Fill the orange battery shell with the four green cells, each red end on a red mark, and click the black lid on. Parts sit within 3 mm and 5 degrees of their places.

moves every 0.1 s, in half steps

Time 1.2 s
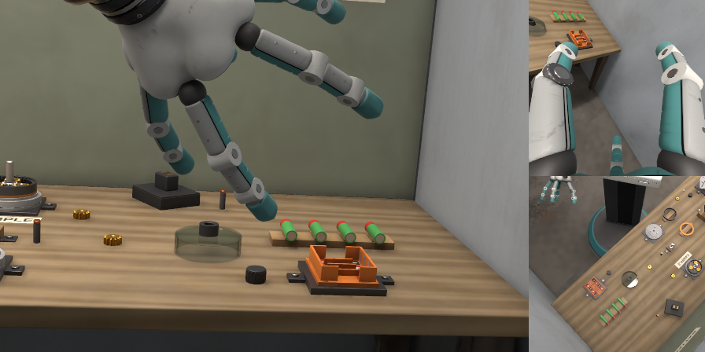C512 R502516416559554559546537420158t500410647i585472647m553573647r447573647l415472647e438386401

hold
Ri502499499l498499499
Ri510497495l490497495
Ri519494489l481494489
Ri518494489l482494489
Ri516495489l484495489
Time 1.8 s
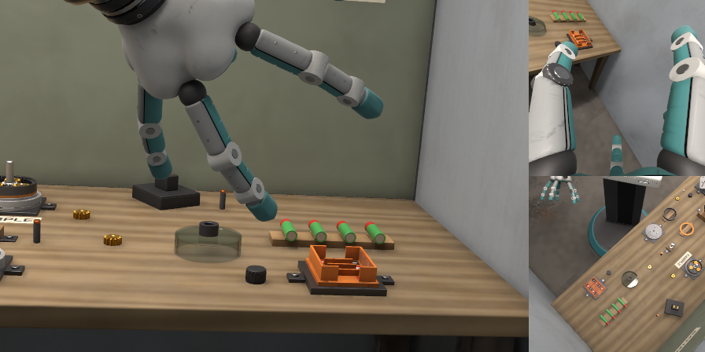C512 R502516416559554559546537420158t500410647i604466637m553573647r447573647l396466637e438386401

Ri511496491l489496491
Ri507498494l493498494
hold
hold
R503500508501496502500t500504500m498497500r502497500
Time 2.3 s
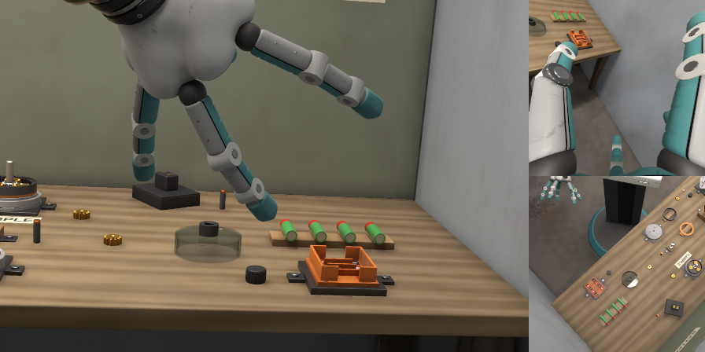C512 R502516416559554560547537420158t500410647i612464629m553573647r447573647l388464629e438386401

R510502520501488504500t500507500m496494500r504494500
R519504538501480507500t500510500m494492500r506492500
R528506556499472511500t500510500m494492500r506492500
R533510576495462514500t500508500m494492500r506492500
R535514594493454518500t500506500m494492500r506492500
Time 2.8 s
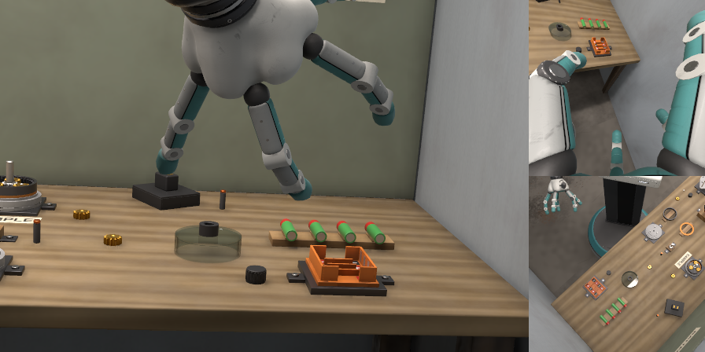C512 R508518431536560571562542434134t500425647i612464629m544560647r456560647l388464629e446388405

R535516607489450519500t500505500m494491500r506491500
R532516614486450518500t500506500m494491500r506491500
R528516618482452516500t500507500m494491500r506491500
R523516618479454512500t500507500m493491500r507491500
R516514619478458507500t500508500m493491500r507491500
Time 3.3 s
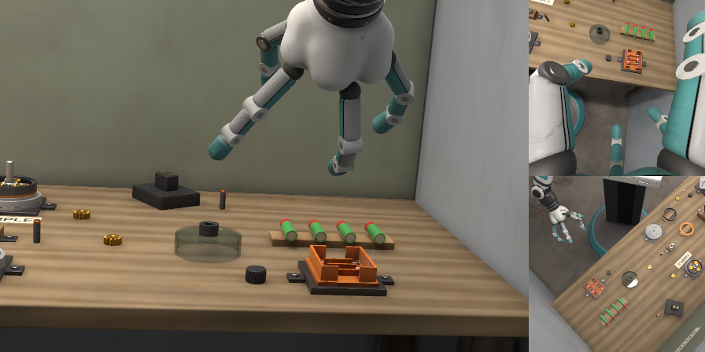C512 R516524463492575566580544460105t500435647i612464629m534547647r466547647l388464629e460394421

R512512620476462506500t500508500m493491500r507491500
R507512621476464501500t500508500m493491500r507491500
R503510622476466498500t500508500m493491500r507491500
R496506622478470494500t500509500m493490500r507490500
R490504621480472490500t500510500m493490500r507490500
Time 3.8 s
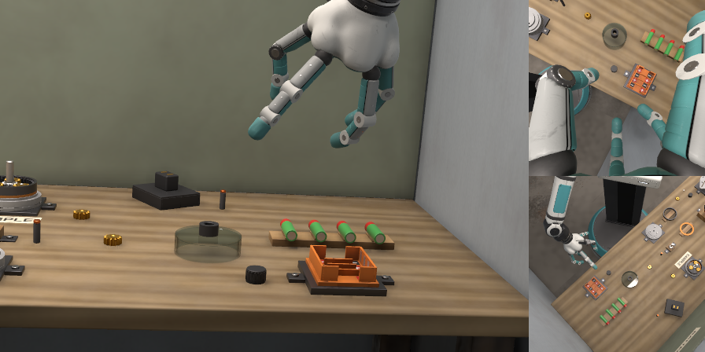C512 R517527496475587541591536478073t500448647i612464629m524533647r476533647l388464629e465400443

R486502619481474489500t500510500m493490500r507490500
R481500619483476488500t500510499m493491499r507491499
R475500618486478485500t500511499m493491499r507491499
R471496616487480483500t500511500m497495500r503495500
R467494614489482483500t500511500m497496500r503496500
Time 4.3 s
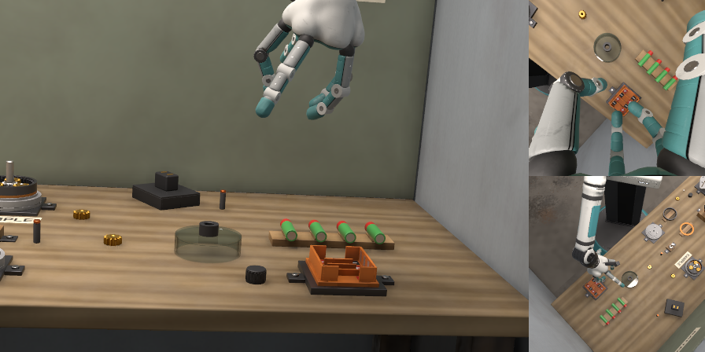C512 R512528528480596521597522494042t500465647i612464629m515521647r485521647l388464629e461405463

R461492613492484483500t500511500m498497500r502497500
R454492611494484482500t500506500m499499500r501499500
R449488608495484481500t500508496i498501502m494492496r506492496l502501502
R449488598497486482500t500501500i501500500m500499500r500499500l499500500
R450486586501488484500t500503501
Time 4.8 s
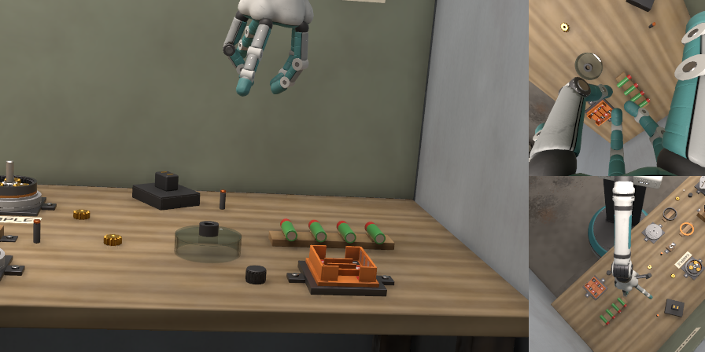C512 R500526558493599513600506508028t500475645i612464629m512516645r488516645l388464630e452410479

R459490567501492489500t500507497i498500502m497495497r503495497l502500502
R470490546501494492500t500499501i500499500m501502501r499502501l500499500
R483494523t500499500m500501500r500501500
Rt500498502i501500499m502504502r498504502l499500499
R500498497502500499500t500500501
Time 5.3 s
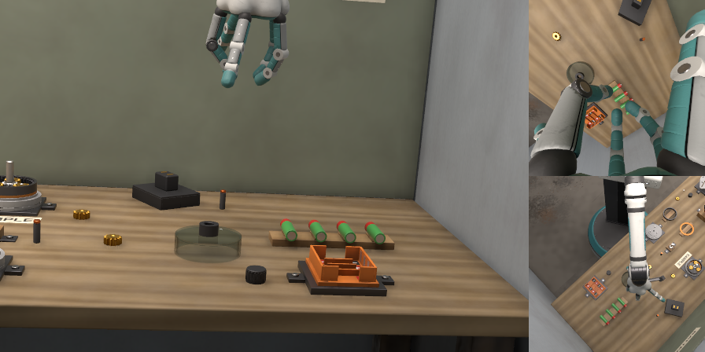C512 R494525568498599513599500511028t500477646i612463630m513518646r487518646l388463630e447412484

hold
hold
Ri502499498 B503495500
B509484500
B515470500
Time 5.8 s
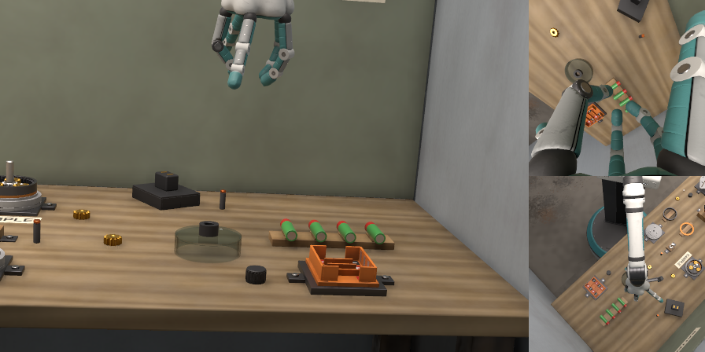C512 R496524567499599513599499512030t500477647i612463630m513518646r487518646l388464630e450412483

B519462500
B519464500
B514475500
B505490500
hold
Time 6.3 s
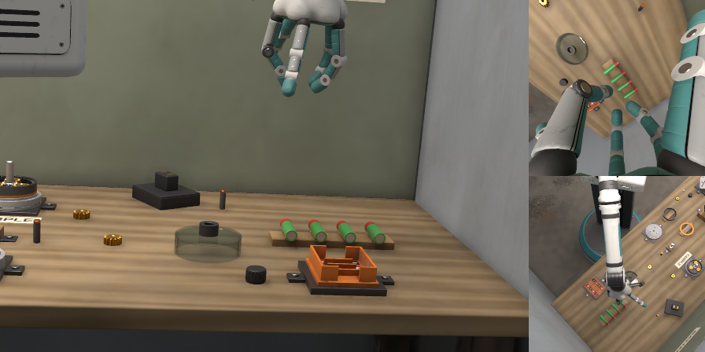C512 R514525559498599514599500511030t500477647i613463629m513518646r487518646l388464630e466412476

hold
hold
hold
hold
hold
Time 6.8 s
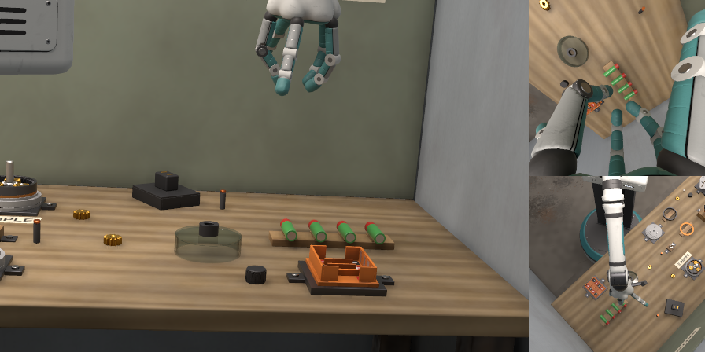C512 R513525560498599514599500511030t500477647i613463629m513518646r487518646l388464630e465412476

hold
hold
hold
hold
R500504497e501510502
R500516497e501520502
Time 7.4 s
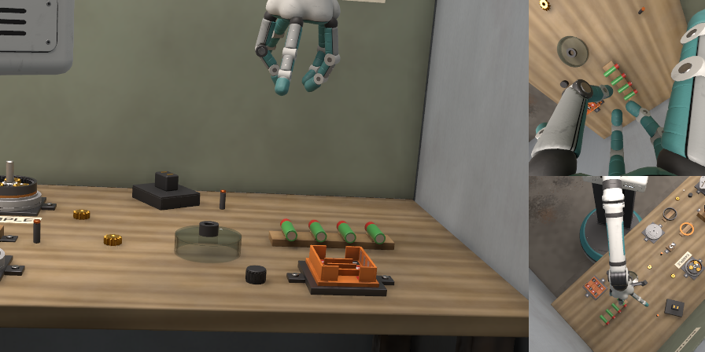C512 R512525560499599514599500511030t500477647i613463629m513518646r487518646l388464630e465413476

R499528496e501532502
R499536496e501540502
R500546497e502546503
R500544497e502546503
R500542497e501544502
